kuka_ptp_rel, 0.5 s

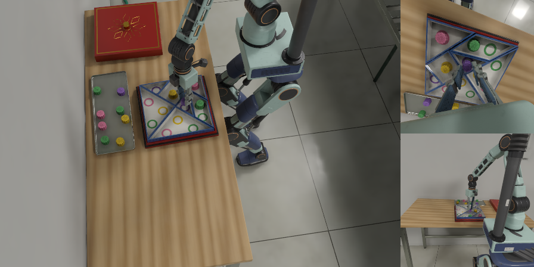R joints -17 20 20 121 -11 40 11, 362 226 87, 1 0 -100, -55 84 0, 28. Torso joints 312. Base. Camera 420 1099 1378, -6 -48 -88, -99 15 -1

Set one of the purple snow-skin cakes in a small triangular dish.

PTP_REL {A1 -0.52, A2 1.05, A3 -0.35, A4 0.14, A5 -0.63, A6 -1.11, A7 0.68}
GRIP(26.7)
